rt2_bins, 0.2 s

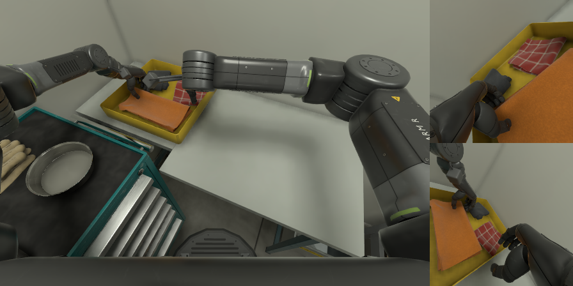R 529 74 142, 21 4 -98, 96 19 21, 45, tips 15 17 124, 21 76 125, 4 76 125, -12 77 122, -27 79 109. L 659 297 33, 0 0 -100, -87 50 0, 38, tips 15 -20 124, 21 -73 126, 4 -73 125, -13 -74 122, -27 -76 109. Base. Head 0 55. Camera 73 2 533, 56 0 -83, 0 -100 0

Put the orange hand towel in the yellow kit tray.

0 128 128 128 128 128 128 137 128 128 128 128 128 128 128 128 128 128 128 128 128 128 128 128 128 128 130 131 128 154 128 128 128 128 128 128 128 128 128 128 128 128 128 128 128 128 128 128 128 128
